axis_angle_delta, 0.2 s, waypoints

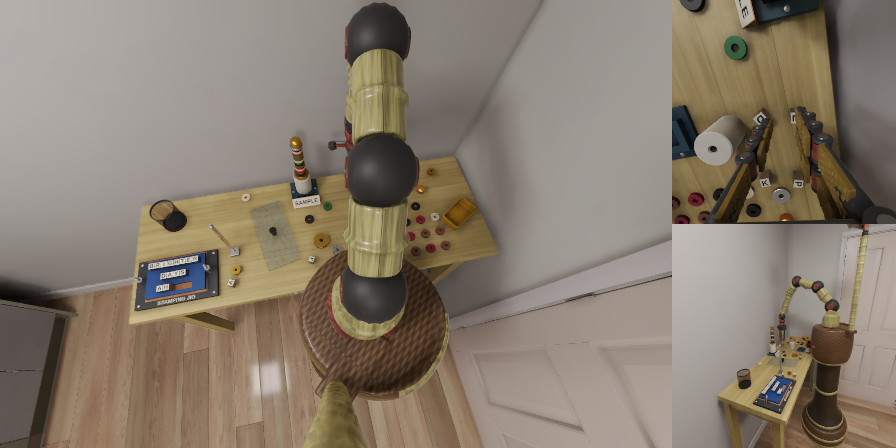R 378 -436 123, 0 1 -100, 64 -77 -1, 29. Camera 15 135 1071, 26 -34 -90, -79 -62 0

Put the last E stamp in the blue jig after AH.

position: -0.2 -3.1 -4.7; rotation: -0.91 0.25 -0.34 0.9
